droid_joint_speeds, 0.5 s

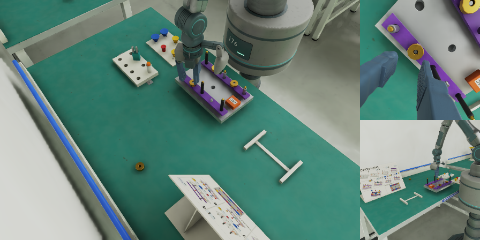R joints -6 34 125 9 22 -36, 451 57 933, -3 6 -100, -54 84 6, 36. Torso joints 281. Base. Camera 872 547 1652, -31 -45 -84, -79 61 -3

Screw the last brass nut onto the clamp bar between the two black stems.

[-0.02, 0.07, -0.21, 0.07, 0.10, 0.68, 0.60, 0.000, 0.000, 0.000, 0.000]
